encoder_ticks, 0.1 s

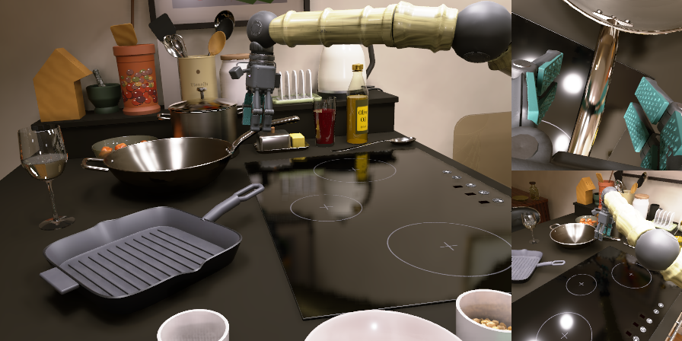R joints 118 22 -88 63 -113 85 132, 588 -946 134, 12 -9 -99, -60 -80 0, 77. Torso joints 493. Camera 1520 -211 372, -75 -60 -29, -61 79 -6
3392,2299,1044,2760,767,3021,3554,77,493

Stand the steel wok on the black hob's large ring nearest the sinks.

3376,2293,1069,2795,775,2988,3535,55,492
